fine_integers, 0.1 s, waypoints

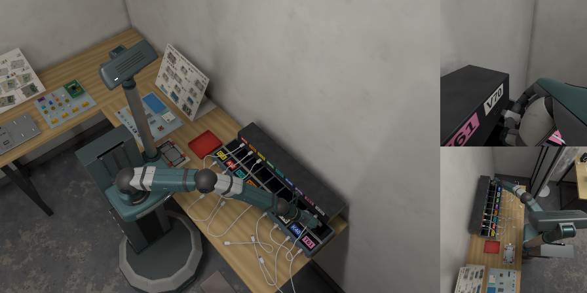R 638 591 117, -5 62 -78, 100 6 -1, 4, tips 19 32 107, 18 58 108, 6 44 63. Base. Camera 917 -149 1703, -46 34 -82, 64 77 -3
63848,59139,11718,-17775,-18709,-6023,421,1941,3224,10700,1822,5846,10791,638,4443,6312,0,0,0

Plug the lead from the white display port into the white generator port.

63897,59603,11620,-17791,-18588,-6270,0,1840,4023,10201,2021,5049,10293,638,4543,6212,72,0,-2
